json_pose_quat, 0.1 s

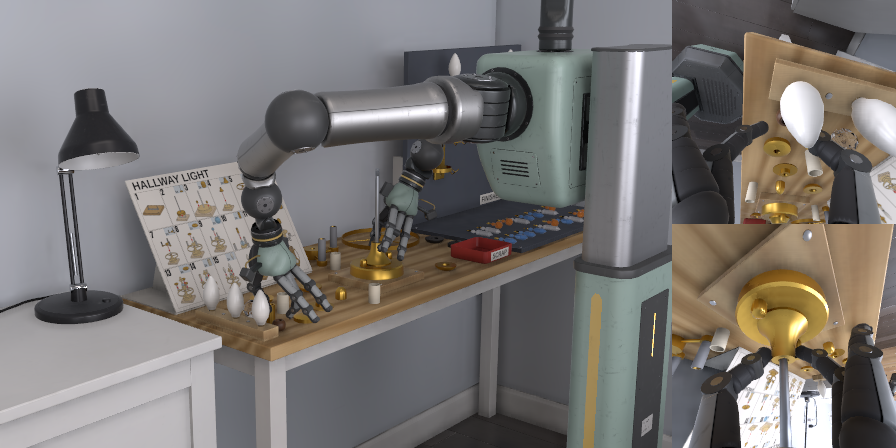R 502 -29 90, 24 45 -86, -89 45 -1, 26, tips 0 -23 145, 23 83 144, 0 21 146, -23 82 144. L 425 375 46, 4 -20 -98, 99 15 0, 36, tips 0 28 145, 23 -103 129, 0 -26 146, -23 -102 129. Base. Camera -854 1641 630, 65 -73 -23, -75 -66 0
{"right": {"position": [0.502, -0.029, 0.090], "rotation": [0.229, -0.505, 0.821, 0.135], "gripper": 0.026, "thumb": [0.000, -0.023, 0.145], "index": [0.023, 0.083, 0.144], "middle": [0.000, 0.021, 0.146], "ring": [-0.023, 0.082, 0.144]}, "left": {"position": [0.425, 0.375, 0.046], "rotation": [0.080, 0.647, 0.756, -0.066], "gripper": 0.036, "thumb": [0.000, 0.028, 0.145], "index": [0.023, -0.103, 0.129], "middle": [0.000, -0.026, 0.146], "ring": [-0.023, -0.102, 0.129]}, "base": [0.000, 0.000, 0.000]}

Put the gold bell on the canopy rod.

{"right": {"position": [0.501, -0.029, 0.090], "gripper": 0.025, "thumb": [0.000, -0.024, 0.145], "index": [0.023, 0.084, 0.144], "middle": [0.000, 0.022, 0.146]}}
